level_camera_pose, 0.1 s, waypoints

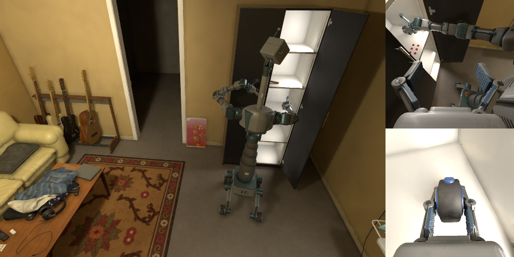R 1133 1223 2266, 31 53 79, 93 0 -36, 31. L 654 865 1850, 85 52 5, 3 4 -100, 96. Base. Camera 1660, 0 57 82, 100 0 0
R783806816531553579593500464031 L663716712585552505503504400096 B500500500

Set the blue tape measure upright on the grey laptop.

R781801813530552580593500464000 B500499500
